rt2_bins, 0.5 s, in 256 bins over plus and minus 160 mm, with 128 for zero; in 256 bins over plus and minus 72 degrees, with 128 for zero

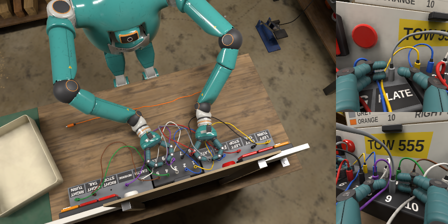R 723 -3 63, 95 30 -1, 30 -95 9, 21, tips 0 -20 130, 12 18 130, -12 19 130. L 766 168 65, 97 -22 0, -22 -97 -3, 20, tips 0 19 130, 12 -18 130, -12 -19 130. Base. Camera 884 -59 1110, -33 12 -94, 30 95 1

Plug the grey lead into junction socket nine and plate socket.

0 129 128 127 128 128 128 227 128 133 126 128 125 127 128 125 127 128 128 128 128 128 128 216 128 128 128 128 128 128 128 129 128 128 128 128
